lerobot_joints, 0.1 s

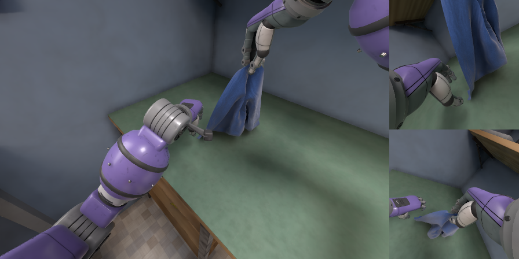R joints 121 36 -54 105 64 -95 44, 568 -90 277, 9 3 -100, 96 27 10, 0, tips 15 42 123, 21 55 125, 4 52 124, -12 49 122. L joints 66 12 -32 116 3 -82 29, 593 37 76, 37 -7 -93, -91 16 -37, 50, tips 15 -14 124, 21 -79 125, 4 -79 126, -13 -80 122. Torso joints 323. Base. Head 5 42. Camera 197 7 410, 74 7 -67, 9 -100 0
{"right_j1.pos": 121.3, "right_j2.pos": 35.5, "right_j3.pos": -53.9, "right_j4.pos": 105.1, "right_j5.pos": 64.3, "right_j6.pos": -95.3, "right_j7.pos": 43.6, "right_grip.pos": 0, "right_thumb_x.pos": 15.2, "right_thumb_y.pos": 42.1, "right_thumb_z.pos": 122.9, "right_index_x.pos": 21.3, "right_index_y.pos": 54.7, "right_index_z.pos": 125.3, "right_middle_x.pos": 4.2, "right_middle_y.pos": 52.3, "right_middle_z.pos": 123.7, "right_ring_x.pos": -12.5, "right_ring_y.pos": 49.5, "right_ring_z.pos": 122.0, "left_j1.pos": 65.6, "left_j2.pos": 12.5, "left_j3.pos": -32.3, "left_j4.pos": 115.7, "left_j5.pos": 3.0, "left_j6.pos": -82.3, "left_j7.pos": 28.5, "left_grip.pos": 52, "left_thumb_x.pos": 15.2, "left_thumb_y.pos": -14.1, "left_thumb_z.pos": 124.5, "left_index_x.pos": 21.3, "left_index_y.pos": -78.9, "left_index_z.pos": 125.3, "left_middle_x.pos": 3.7, "left_middle_y.pos": -79.3, "left_middle_z.pos": 125.6, "left_ring_x.pos": -12.5, "left_ring_y.pos": -79.6, "left_ring_z.pos": 121.7, "t1.pos": 323.1, "forward.pos": 0.0, "left.pos": 0.0, "turn_left.pos": 0.0, "pan.pos": 5.0, "tilt.pos": 42.0}

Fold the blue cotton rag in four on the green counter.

{"right_j1.pos": 121.3, "right_j2.pos": 35.5, "right_j3.pos": -53.9, "right_j4.pos": 105.1, "right_j5.pos": 64.3, "right_j6.pos": -95.3, "right_j7.pos": 43.7, "right_grip.pos": 0, "right_thumb_x.pos": 16.4, "right_thumb_y.pos": 54.9, "right_thumb_z.pos": 117.7, "right_index_x.pos": 20.4, "right_index_y.pos": 45.9, "right_index_z.pos": 122.0, "right_middle_x.pos": 4.3, "right_middle_y.pos": 50.5, "right_middle_z.pos": 122.9, "right_ring_x.pos": -12.5, "right_ring_y.pos": 49.3, "right_ring_z.pos": 122.0, "left_j1.pos": 64.6, "left_j2.pos": 12.4, "left_j3.pos": -32.1, "left_j4.pos": 116.6, "left_j5.pos": 1.8, "left_j6.pos": -82.0, "left_j7.pos": 29.7, "left_grip.pos": 51, "left_thumb_x.pos": 15.1, "left_thumb_y.pos": -14.6, "left_thumb_z.pos": 124.8, "left_index_x.pos": 21.3, "left_index_y.pos": -77.9, "left_index_z.pos": 125.3, "left_middle_x.pos": 3.7, "left_middle_y.pos": -78.3, "left_middle_z.pos": 125.6, "left_ring_x.pos": -12.5, "left_ring_y.pos": -79.6, "left_ring_z.pos": 121.7, "t1.pos": 323.2, "forward.pos": 0.0, "left.pos": 0.0, "turn_left.pos": 0.0, "pan.pos": 5.0, "tilt.pos": 42.0}
